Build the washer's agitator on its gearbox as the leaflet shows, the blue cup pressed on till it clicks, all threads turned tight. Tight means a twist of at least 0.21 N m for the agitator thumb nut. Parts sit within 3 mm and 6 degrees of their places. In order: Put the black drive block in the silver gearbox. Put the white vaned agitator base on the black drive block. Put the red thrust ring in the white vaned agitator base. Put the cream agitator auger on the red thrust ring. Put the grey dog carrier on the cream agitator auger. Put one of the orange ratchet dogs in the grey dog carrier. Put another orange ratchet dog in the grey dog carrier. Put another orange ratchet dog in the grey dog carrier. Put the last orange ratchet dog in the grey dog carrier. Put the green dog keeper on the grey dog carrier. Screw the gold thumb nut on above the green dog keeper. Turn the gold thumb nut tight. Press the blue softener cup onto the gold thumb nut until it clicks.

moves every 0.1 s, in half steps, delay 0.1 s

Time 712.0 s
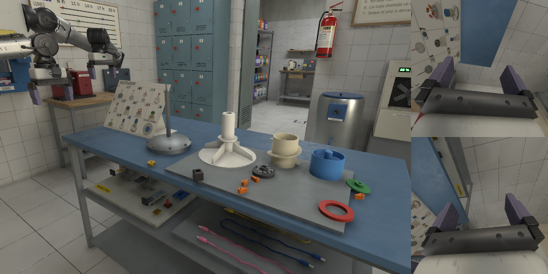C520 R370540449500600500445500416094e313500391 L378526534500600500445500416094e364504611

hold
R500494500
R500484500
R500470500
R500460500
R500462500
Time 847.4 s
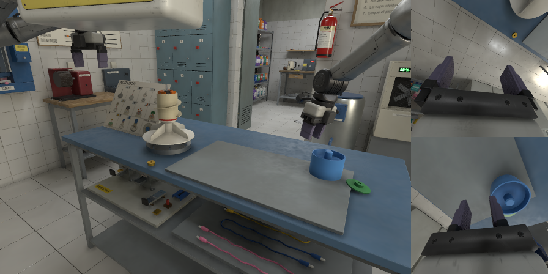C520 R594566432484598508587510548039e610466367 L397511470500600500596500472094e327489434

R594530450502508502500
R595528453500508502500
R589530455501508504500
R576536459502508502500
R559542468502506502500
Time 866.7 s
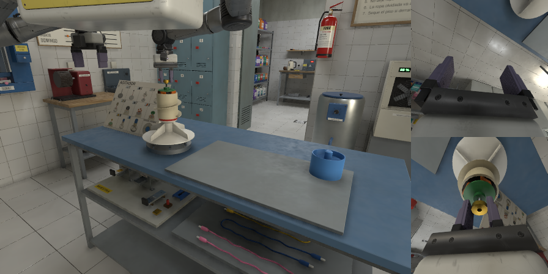C520 R459528505501600500405501469029e526467461 L397511470500600500596500472094e327489434

R500508500
R500508500
R500510500
R500508500
R500506500
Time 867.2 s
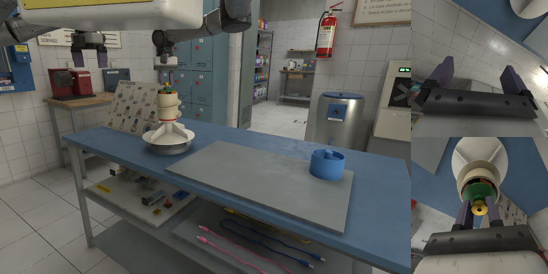C520 R459531505501600500405501469029e525468461 L397511470500600500596500472094e327489434

R500500500
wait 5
R500500500500526500500
R500500500500554500500
R500500500500582500500
R500500502500600500500
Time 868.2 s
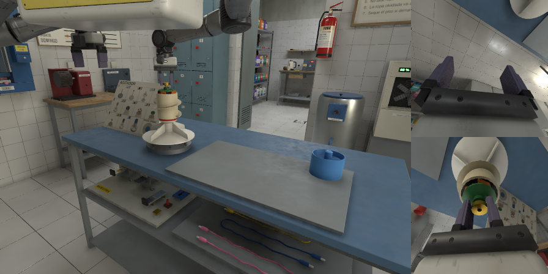C520 R459531505501600500400501496029e525469461 L397511470500600500596500472094e327489434

R500500502500608500500e500506498
R500500502502610500500
R500500502502610500500
R500500502502610500500
R500500502502612500500e502508498
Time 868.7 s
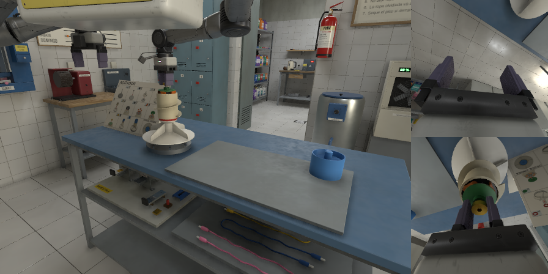C520 R459531505501600500443501582029e525472460 L397511470500600500596500472094e327489434

R500500502502612502500
R500500502502610502500
R500500502502610500500
R500500502502612500500e499510496
R502500502502612500500
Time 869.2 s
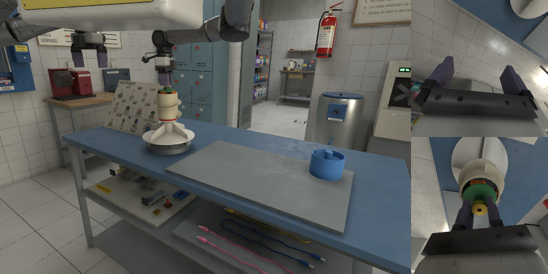C520 R459531505501600500541500591029e525476459 L397511470500600500596500472094e327489434

R502500502502610500500
R502500502502610500500
R502500502502610500500e497512496
R502500502502610500500
R502500500502612500500
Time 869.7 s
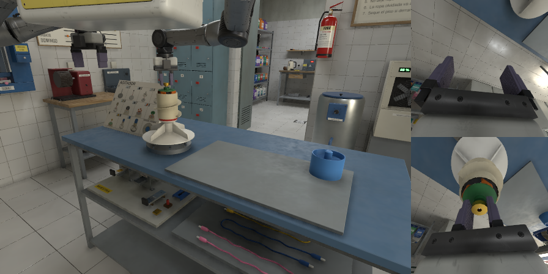C520 R459531505501600500599499512029e525480457 L396511470500600500596500472094e327489434

R502500500500612500500e497518494
R502500500500610500500
R502500500500610500500
R502500500500610500500
R502500500500612500500e493518493
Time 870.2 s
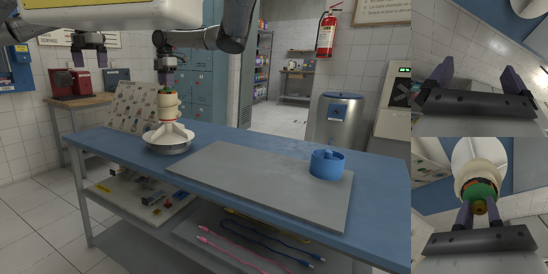C520 R459531505501600500561499421029e523486455 L396511470500600500596500472094e327489434

R500500500500612500500
R500500500502608500500
R500500500502590500500
R500500500500568500510e495512495
R500500500500538500507
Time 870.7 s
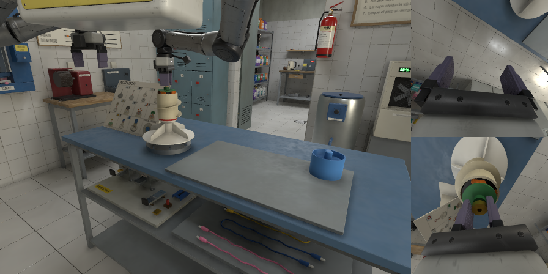C520 R459531505501600500473500404029e521490453 L397511470500600500596500472094e327489434

hold
hold
R500500500500500500500
hold
R500500500500496500500
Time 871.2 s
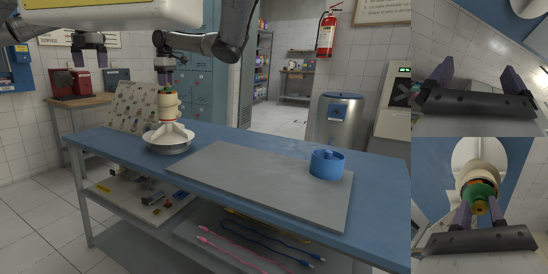C520 R459531505501600500463500407036e521491453 L397511470500600500596500472094e327489434

R500500500500476500500
R500500500500452500500
R500500500500424500500
R500500500500406500500e510476510
R500500500500398500500
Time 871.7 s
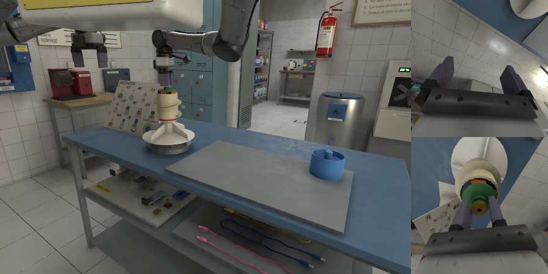C520 R459531505501600500505500400036e522487455 L397511470500600500596500472094e327489434

R500500502500396500500
R500500500498394500500
R500500500498394500500
R500500500500396500500e504476511
R500500500500396500500
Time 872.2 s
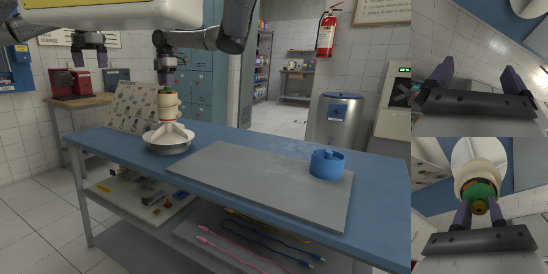C520 R459531505501600500585499448036e524482457 L397511470500600500596500472094e327489434

R502498500500396500500
R500500500500396500500
R500500500500396498500
R500500500498394498500e503478506
R500500500498394500500
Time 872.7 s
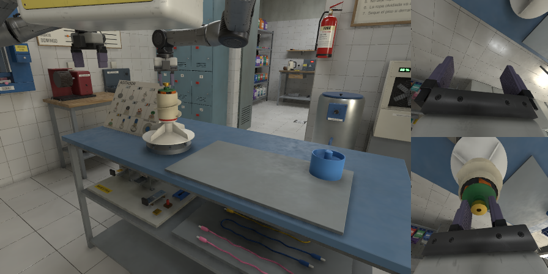C520 R459531505501600501591499541036e525477458 L397511470500600500596500472094e327489434

R500500500500396500500
R500500500500396500500
R500500500500396500500
R500498500500396500500e501482506
R500498500500394500500
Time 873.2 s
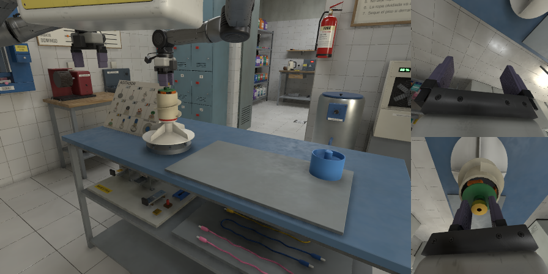C520 R459531505500600501518499598036e526474459 L397511470500600500596500472094e327489434

R500500500500394498500
R500502500498396498500
R498500500498396500500
R500498500500396500500e501484504
R500500500500396500500
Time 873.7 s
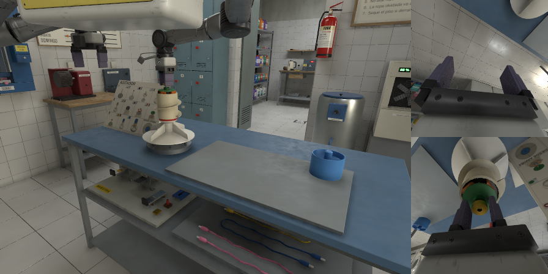C520 R459531505500600500428500569036e525471460 L397511470500600500596500472094e327489434

R500500500500396500500
R500500500498396500500
R500500500500398500500
R500500500500414500500e502488502
R500500500500436500490
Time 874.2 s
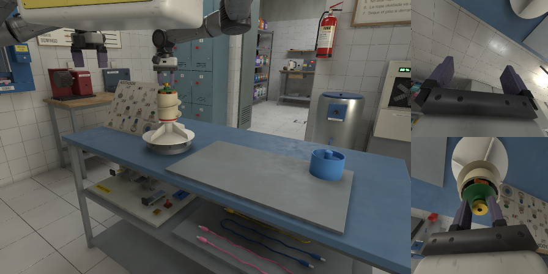C520 R459531505500600500402500482036e525468461 L397511470500600500596500472094e327489434

R500500500500464500500
hold
hold
hold
hold
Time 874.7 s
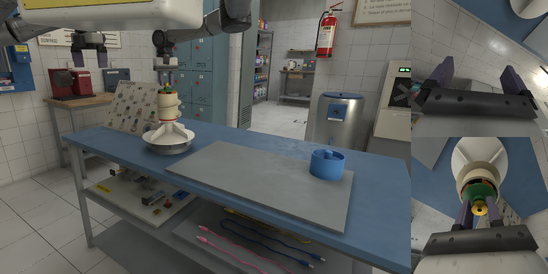C520 R459531505500600500408500461029e525468461 L397511470500600500596500472094e327489434

hold
R500500500500502500496
hold
R500500500500500500500
hold
R500500500500512500500
R500500500500536500500
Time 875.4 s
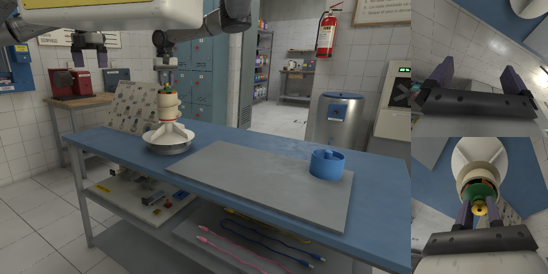C520 R459531505501600500407501464029e525468461 L397511470500600500596500472094e327489434

R500500500500562500500
R500500500500586500500
R500500500500600500500e502506498
R500500500500604500500
R502500500500604500500
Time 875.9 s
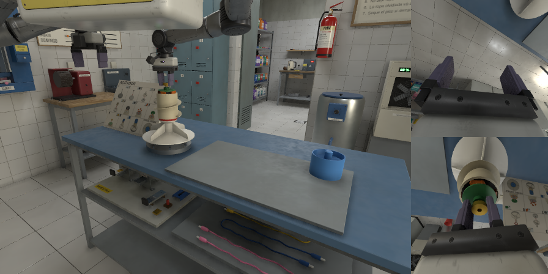C520 R459531505501600500409501540029e525470460 L397511470500600500596500472094e327489434

R502500500500604500500e504506497
R502500500500604500500
R502500500500606500500
R502500500502606500500
R502500500502606500500e502508498
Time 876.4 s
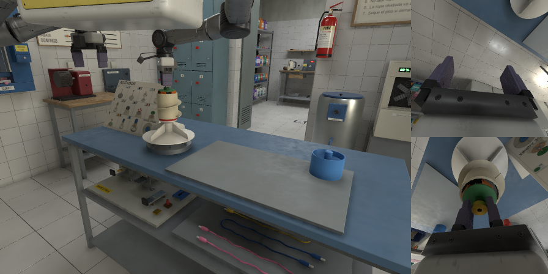C520 R459531505500600500482500598029e525473460 L396511470500600500596500472094e327489434

R502500500500604500500
R502500500500606500500
R502500500500606500500
R502500500500604500500e500510498
R502500500500604500500
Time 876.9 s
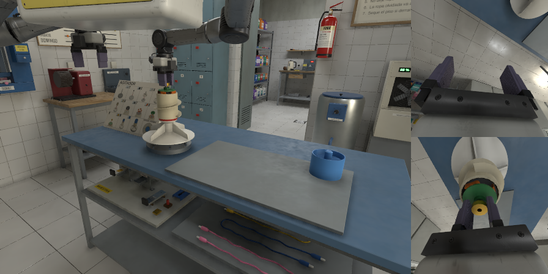C520 R459531505500600500571500570029e525476459 L396511470500600500596500472094e327489434

R502500500500606500500
R502500500500606500500
R502500500500604500500e499512496
R502500500500604500500
R502500500500604500500
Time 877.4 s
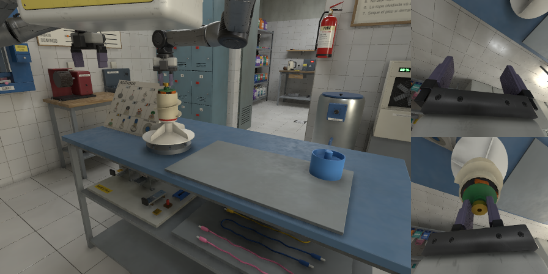C520 R459531505500600500598500480029e525480457 L396511470500600500596500472094e327489434

R502500500500606500500
R502500500500606500500
R502500500502604498500e495512495
R502500500500604498500
R500500500500604500500
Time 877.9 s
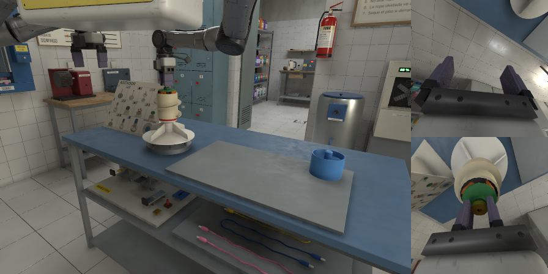C520 R459531505501600500539499408029e523485455 L396511470500600500596500472094e327489434

R500500500500606500500
R500500500500594500500
R500500500500576500500e497512494
R500500500500550500510
R502500500502522500507
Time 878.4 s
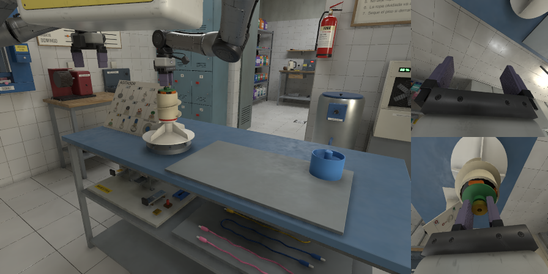C520 R459531505500600499464500407029e521490453 L397511470500600500596500472094e327489434

hold
R500500500500500500500
R500500500
hold
R500500500500486500500
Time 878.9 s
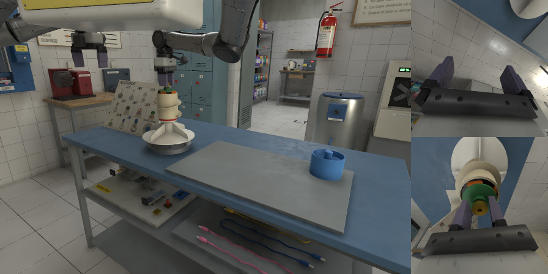C520 R459531505500600500462500407036e522490453 L397511470500600500596500472094e327489434

R500500500500464500500
R500500500500438500500
R500500500500414500500
R500498500500400500500e508474511
R500498500500396500500
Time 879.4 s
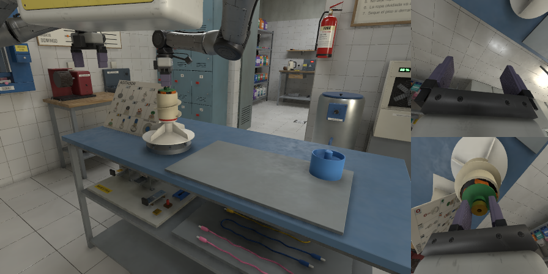C520 R459531505501600500523500403036e523487455 L397511470500600500596500472094e327489434

R500500502500396500500
R500502500498396500500
R500500500498396500500e506478509
R500498500500394500500
R500500500500396500500
